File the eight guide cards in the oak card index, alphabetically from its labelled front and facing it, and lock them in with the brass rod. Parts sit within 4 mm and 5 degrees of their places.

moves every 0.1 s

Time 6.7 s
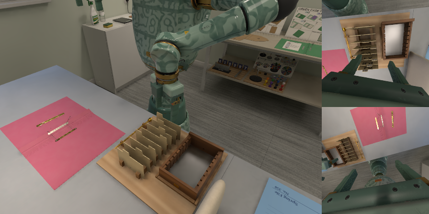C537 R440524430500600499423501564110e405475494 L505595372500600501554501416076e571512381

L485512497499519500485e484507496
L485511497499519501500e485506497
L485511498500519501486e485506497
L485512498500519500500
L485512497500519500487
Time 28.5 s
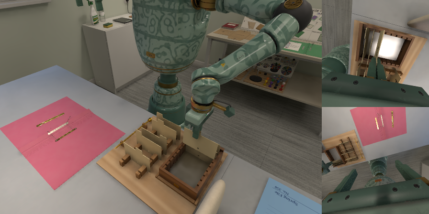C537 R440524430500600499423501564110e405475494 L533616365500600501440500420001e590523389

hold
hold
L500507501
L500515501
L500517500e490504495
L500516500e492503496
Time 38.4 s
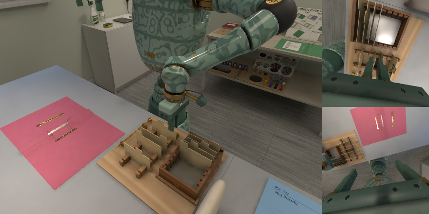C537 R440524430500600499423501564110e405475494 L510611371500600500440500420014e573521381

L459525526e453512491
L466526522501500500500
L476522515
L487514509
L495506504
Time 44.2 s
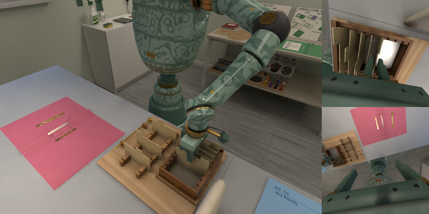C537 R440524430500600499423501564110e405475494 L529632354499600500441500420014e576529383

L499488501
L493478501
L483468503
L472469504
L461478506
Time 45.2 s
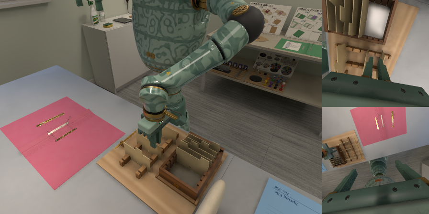C537 R440524430500600499423501564110e405475494 L495619359500600500441500420014e556525378

L453509507
L461510506
L472508504
L484505503
L494501501
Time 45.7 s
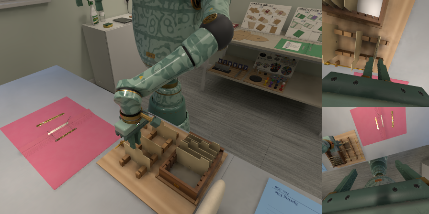C537 R439524430500600499423501564110e405475494 L479623361500600501441500420014e539531380

L499500500
L500500500500500500500
hold
hold
L501504500
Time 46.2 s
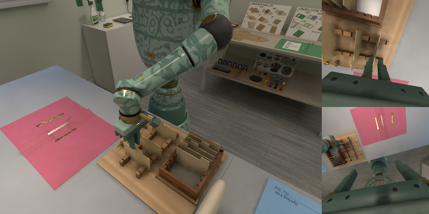C537 R439524430500600499423501564110e405475494 L479623361500600501441500420014e538531380

L502510500
L501518500
L500522501
L500520501
L500513500
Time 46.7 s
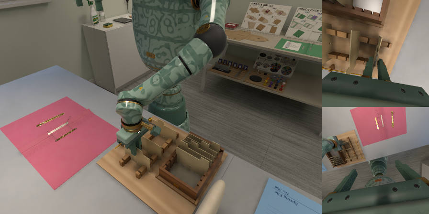C537 R439524430500600499423501564110e405475494 L479633361500600501441501420014e536537382

L500506500
hold
hold
L500499500500500500486
Le498497500
hold
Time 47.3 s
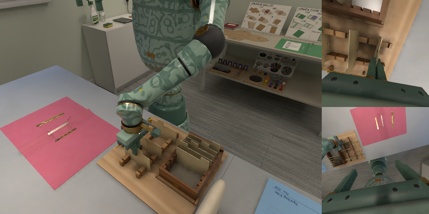C537 R440524430500600499423501564110e405475494 L479634361500600501441501420001e535538382

hold
L500498501
L500490501
L501478500
L502462500
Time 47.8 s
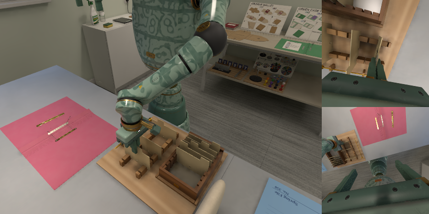C537 R439524430501600499423501564110e405475494 L479629361500600500441500420001e536535381

L506451499
L520453496e529468492
L535462492e538472494
L548477490
L555489488
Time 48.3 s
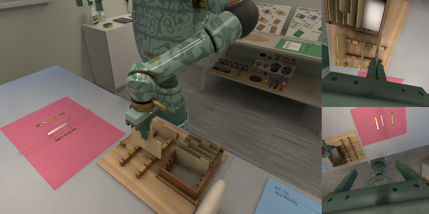C537 R439524431501600499423501564110e405475494 L492609358499600500440500420001e554521378

L558497487
L557500487
L555506487
L552512488
L537517492
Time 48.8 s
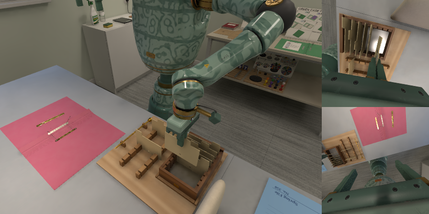C537 R440524431501600499423501564110e405475494 L521611351499600501440500420001e577522382

L520518496
L507512498
hold
hold
hold
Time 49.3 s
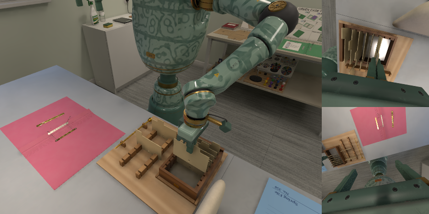C537 R439524430501600499423501564110e405475494 L526616350500600500440500420001e579524383

L500506501
L499513500e493503498
L500516500e492504498
L500516500
L500520501
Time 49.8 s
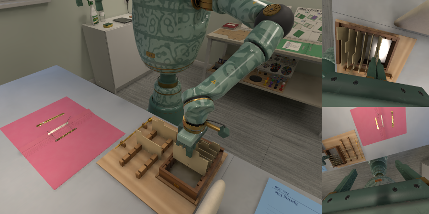C537 R439524430500600499423501564110e405475494 L526622349500600501441500420001e576526382

L500523501
L501521500
L500515500
L500508500
L500504500
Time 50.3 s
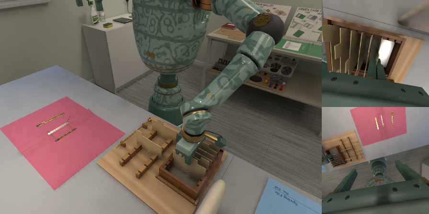C537 R440524430500600499423501564110e405475494 L526632350500600501441500420001e572531382

hold
hold
hold
L500499501500500500512
hold
hold
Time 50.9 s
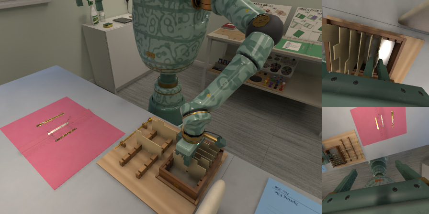C537 R440524430500600499423501564110e405475494 L526632350500600501441500420013e572531382

hold
L500494500
L500484500
L498470504
L496458510
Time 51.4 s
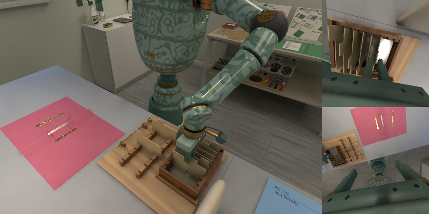C537 R439524430501600499423501564110e405475494 L526625350499600500441500420013e575528382

L489457521e516478503
L482465535e508482501
L477479546e500488499
L475492550
L474502552
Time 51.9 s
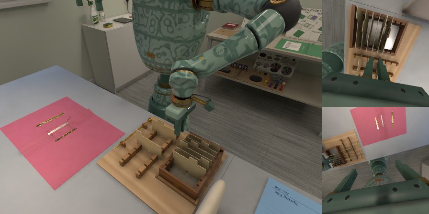C537 R439524431500600499423501564110e405475494 L518611365500600500441500420013e578520383

L474509552
L475515549
L476521547
L480522540
L486519528
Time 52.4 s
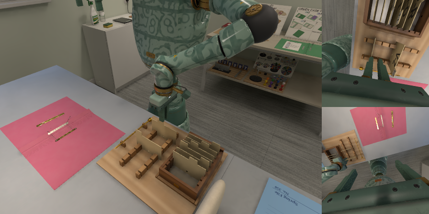C537 R439524431500600499423501564110e405475494 L504619393501600500441501420013e563526379

L492512517
L497505508
hold
hold
hold
hold
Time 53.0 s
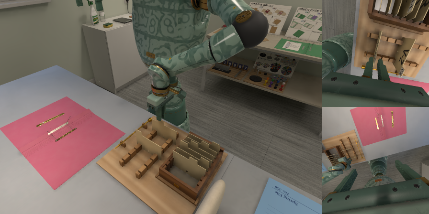C537 R440524430500600499423501564110e405475494 L502623397500600501441501420013e560528379

L500505500
L500511500
L500518500
L500522500
L500519500
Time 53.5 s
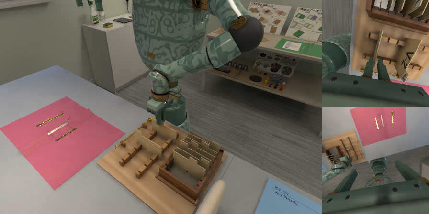C537 R439524430500600499423501564110e405475494 L501630397500600501441501420013e558532379

L500513501e495505501
L501507500
L500502500
hold
L500499500500500501486
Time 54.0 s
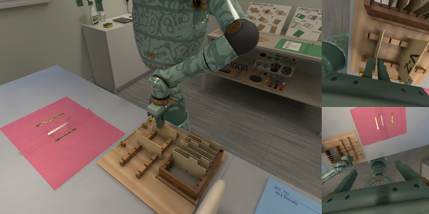C537 R440524431500600499423501564110e405475494 L501634397500600501441501420013e556534380

hold
hold
hold
L500498501
L500490501
L500478500
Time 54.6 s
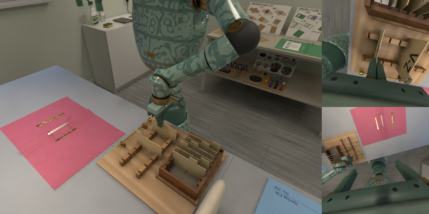C537 R439524430501600499423501564110e405475494 L501632397499600501441500420001e557533380

L500462500
L500450500
L502445497
L504445492500500499500
L508453479
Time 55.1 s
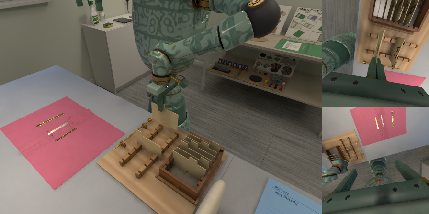C537 R439524431501600499423501564110e405475494 L502607395499600500440500420001e565520379

L513464465
L517478454
L519490449
L520497447
L519501447e509500503
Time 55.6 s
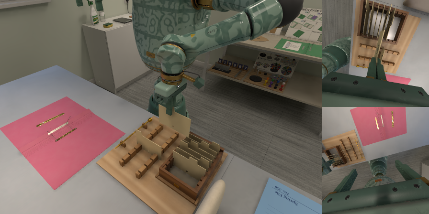C537 R440524430500600499423501564110e405475494 L511597372499600501440500420001e578515382

L519507447e503501501
L518514451
L515528461
L511540472
L506538485
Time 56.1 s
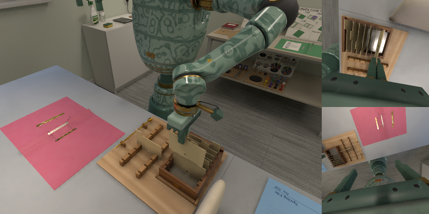C537 R440524430500600499423501564110e405475494 L519608349499600502440501420001e575520382

L502529495
L500516500
hold
hold
hold
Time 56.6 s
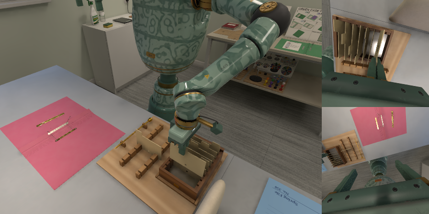C537 R440524430500600499423501564110e405475494 L520616348499600501440500420001e573524381

L500507500
L500513500
L500516501
L499516501
L500520501
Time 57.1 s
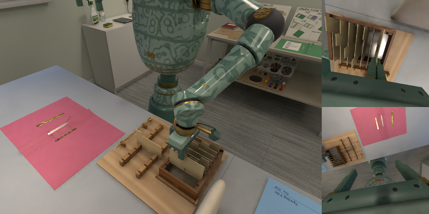C537 R440524430500600499423501564110e405475494 L519623348499600501441500420001e570527381

L500523500
L500521500e491509500
L500515500e493505500
L500508501
L500504501
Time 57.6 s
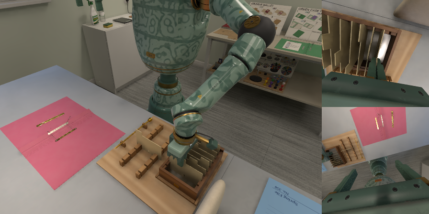C537 R440524430500600499423501564110e405475494 L520632348499600501441500420001e566532381

hold
hold
hold
L501499500500500500513
hold
hold
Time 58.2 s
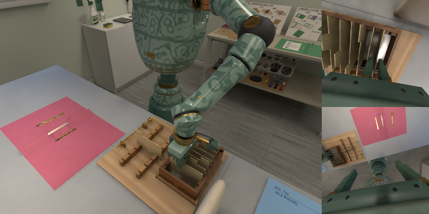C537 R440524430500600499423501564110e405475494 L520632348499600501441500420014e566532381

hold
L498496502
L494490506
L486484513
L478479521
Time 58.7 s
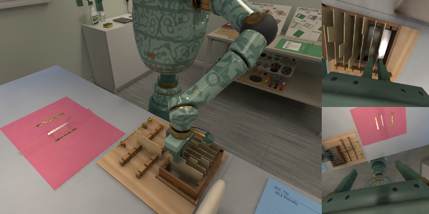C537 R440524430500600499423501564110e405475494 L516627351499600500441500420014e566530380

L470479527
L465485531
L464493532e477494496
L463498533e473497497
L468500529e474500498
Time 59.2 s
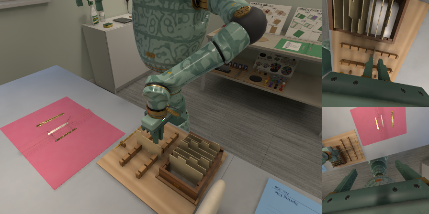C537 R439524430500600499423501564110e405475494 L497622367500600501441500420014e558526378

L477502522e479502499
L488502512
L496501505
hold
hold
hold
